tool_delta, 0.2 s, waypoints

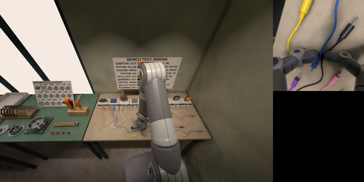R 44 903 424, -2 100 3, -42 -3 91, 11, tips 0 -14 158, 30 125 156, 0 21 159, -30 123 158. Base. Camera 908, 0 68 73, 100 0 0

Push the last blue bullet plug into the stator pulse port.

R500500501500500500498t500502500i500500500m500501501r500502499 B500500500
